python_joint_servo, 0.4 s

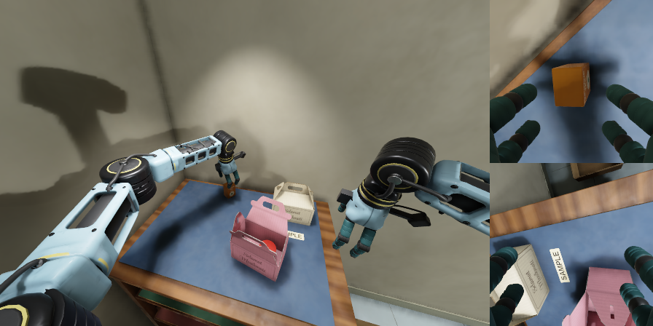R joints 97 34 -81 104 -91 95 74, 479 -81 232, 21 4 -98, -98 7 -20, 90, tips 19 -53 131, 19 53 131, -19 53 131, -19 -53 131. L joints 91 43 -94 62 80 -76 79, 645 364 128, 25 13 -96, -48 -84 -24, 57, tips 19 37 131, 19 -37 131, -19 -37 131, -19 37 131. Torso joints 661. Base. Camera 136 39 584, 77 36 -53, 43 -90 0
right.servo_j([1.699, 0.585, -1.410, 1.816, -1.596, 1.662, 1.295])
right.gripper.move(0.090)
right.move_thumb(0.019, -0.053, 0.131)
right.move_index(0.019, 0.053, 0.131)
right.move_middle(-0.019, 0.053, 0.131)
right.move_ring(-0.019, -0.053, 0.131)
left.servo_j([1.589, 0.754, -1.632, 1.075, 1.396, -1.333, 1.378])
left.gripper.move(0.057)
left.move_thumb(0.019, 0.037, 0.131)
left.move_index(0.019, -0.037, 0.131)
left.move_middle(-0.019, -0.037, 0.131)
left.move_ring(-0.019, 0.037, 0.131)
torso.move(0.661)
base.move(0.000, 0.000, 0.000)

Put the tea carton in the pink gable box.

right.servo_j([1.698, 0.584, -1.411, 1.815, -1.597, 1.662, 1.295])
left.servo_j([1.510, 0.675, -1.635, 0.932, 1.376, -1.264, 1.410])
left.move_index(0.019, -0.036, 0.131)
left.move_middle(-0.019, -0.036, 0.131)
left.move_ring(-0.019, 0.036, 0.131)
